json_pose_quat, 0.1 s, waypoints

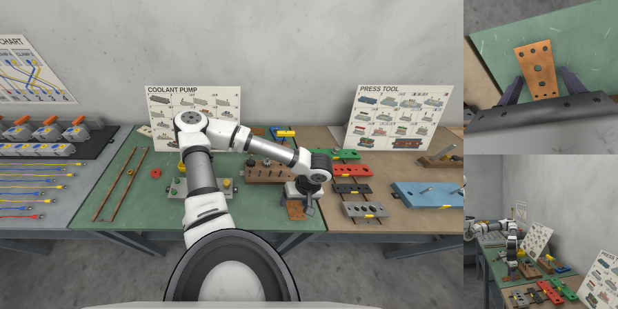R 498 -235 12, 0 0 -100, -1 100 0, 76. Base. Head 0 49. Camera 248 0 575, 66 0 -75, 0 -100 0
{"arm": {"position": [0.498, -0.235, 0.012], "rotation": [0.000, -0.007, 1.000, -0.001], "gripper": 0.076}, "base": [0.000, 0.000, 0.000], "head": [0.001, 0.850]}

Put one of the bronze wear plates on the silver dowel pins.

{"arm": {"rotation": [0.002, -0.011, 1.000, 0.001], "gripper": 0.049}, "base": [0.001, 0.000, 0.000], "head": [-0.002, 0.847]}
